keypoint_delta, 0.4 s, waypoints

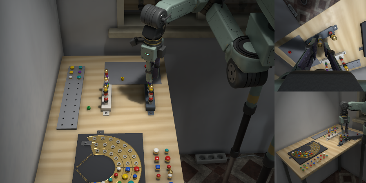R 65 809 1039, 0 100 0, -45 0 -89, 22. Camera 1731, 1 65 76, 100 -2 0

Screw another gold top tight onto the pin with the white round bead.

R500500500463500501537500500
